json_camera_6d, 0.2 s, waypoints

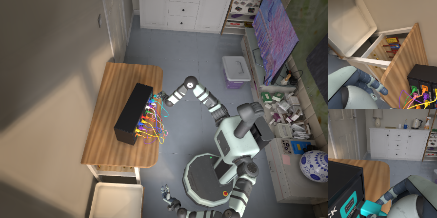R -57 -108 1831, -71 17 69, 36 -75 56, 8, tips 13 24 104, 13 52 106, 6 38 54, -9 36 48. L 4 510 1429, -24 -90 36, 57 -44 -70, 15, tips 12 -20 105, 13 -59 106, 6 -37 62, -8 -34 55. Base. Camera 1658, 5 -55 -83
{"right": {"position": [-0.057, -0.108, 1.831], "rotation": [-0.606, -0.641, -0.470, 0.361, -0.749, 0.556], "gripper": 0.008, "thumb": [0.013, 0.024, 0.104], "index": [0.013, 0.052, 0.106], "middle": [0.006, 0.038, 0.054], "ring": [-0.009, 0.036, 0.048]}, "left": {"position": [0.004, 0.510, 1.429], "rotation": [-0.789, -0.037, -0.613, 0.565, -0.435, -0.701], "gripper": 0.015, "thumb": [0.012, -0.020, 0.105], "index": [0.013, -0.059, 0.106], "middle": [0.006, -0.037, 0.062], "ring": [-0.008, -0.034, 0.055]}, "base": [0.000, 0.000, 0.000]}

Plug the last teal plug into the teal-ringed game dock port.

{"right": {"position": [-0.065, -0.108, 1.833], "rotation": [-0.632, -0.621, -0.463, 0.346, -0.761, 0.549], "gripper": 0.000, "thumb": [0.014, 0.032, 0.102], "index": [0.014, 0.043, 0.103], "middle": [0.006, 0.038, 0.054], "ring": [-0.009, 0.036, 0.048]}, "left": {"position": [0.005, 0.510, 1.429], "rotation": [-0.787, -0.036, -0.616, 0.564, -0.448, -0.694], "gripper": 0.015, "thumb": [0.012, -0.020, 0.105], "index": [0.013, -0.059, 0.106], "middle": [0.006, -0.037, 0.063], "ring": [-0.008, -0.034, 0.056]}, "base": [0.000, 0.000, -0.001]}
